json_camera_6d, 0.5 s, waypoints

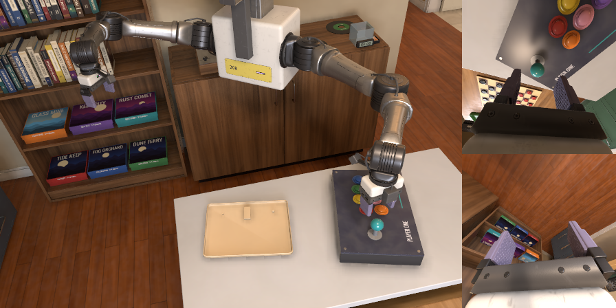R -470 -209 1464, 10 76 65, -43 62 -66, 94. L 398 137 1105, 10 75 66, 94 -28 19, 60. Base. Camera 1860, -10 -74 -66
{"right": {"position": [-0.470, -0.209, 1.464], "rotation": [0.896, 0.211, -0.391, -0.432, 0.619, -0.656], "gripper": 0.094}, "left": {"position": [0.398, 0.137, 1.105], "rotation": [-0.325, -0.601, 0.730, 0.941, -0.284, 0.186], "gripper": 0.060}, "base": [0.000, 0.000, 0.000]}

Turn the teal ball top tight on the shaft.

{"right": {"position": [-0.470, -0.209, 1.465], "rotation": [0.896, 0.212, -0.391, -0.432, 0.620, -0.655], "gripper": 0.094}, "left": {"position": [0.384, 0.061, 1.132], "rotation": [-0.326, -0.609, 0.723, 0.941, -0.283, 0.186], "gripper": 0.060}, "base": [0.000, 0.000, 0.000]}
